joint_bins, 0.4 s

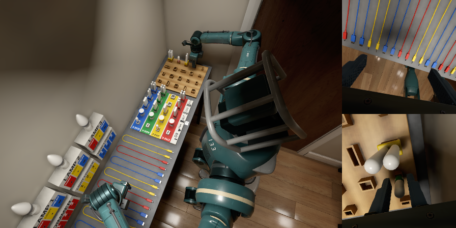R joints 85 98 -102 90 91 -73 -2, 304 -601 48, 0 1 -100, -11 -99 -1, 28. L joints -27 125 29 114 118 -76 37, 394 314 234, 0 0 -100, 0 -100 0, 110. Torso joints 420. Base. Camera 169 322 1045, 16 -46 -87, -96 -27 -4

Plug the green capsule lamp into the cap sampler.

128 128 128 128 128 128 128 1 128 128 128 128 128 128 128 255 128 128 128 128
